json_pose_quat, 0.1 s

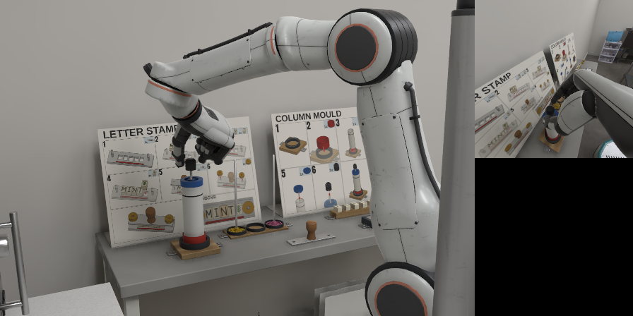R 686 -115 233, 57 -11 -81, -19 -98 0, 22, tips 23 36 176, 23 97 178, 9 62 97, -14 59 83, -31 57 75. Camera -251 672 515, 69 -69 -23, -71 -70 -2
{"arm": {"position": [0.686, -0.115, 0.233], "rotation": [0.029, 0.948, -0.089, 0.305], "gripper": 0.022, "thumb": [0.023, 0.036, 0.176], "index": [0.023, 0.097, 0.178], "middle": [0.009, 0.062, 0.097], "ring": [-0.014, 0.059, 0.083], "little": [-0.031, 0.057, 0.075]}}

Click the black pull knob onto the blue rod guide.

{"arm": {"position": [0.673, -0.113, 0.253], "thumb": [0.022, 0.036, 0.176], "index": [0.022, 0.097, 0.178], "middle": [0.008, 0.062, 0.104], "ring": [-0.014, 0.057, 0.092], "little": [-0.031, 0.056, 0.081]}}
